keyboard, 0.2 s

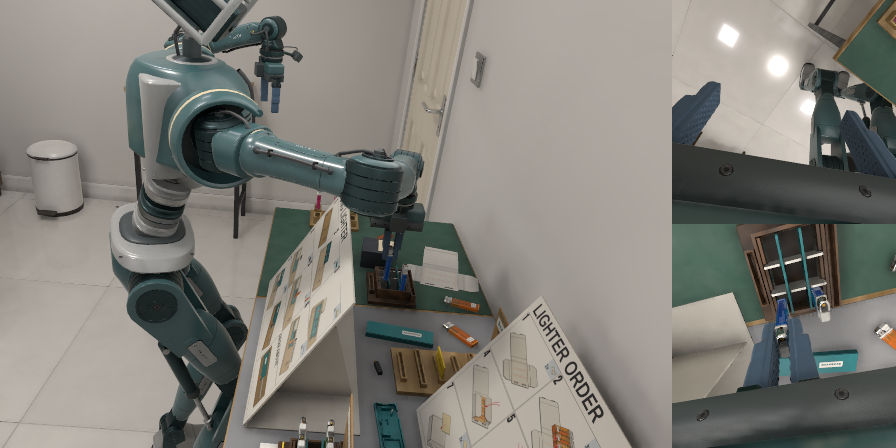R 183 588 1024, 0 100 0, 100 0 -1, 10. L -151 427 1565, 0 100 0, 36 0 -93, 110. Base. Camera 708, 5 46 89, 99 -11 0

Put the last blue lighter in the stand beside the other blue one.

R> f4 x3
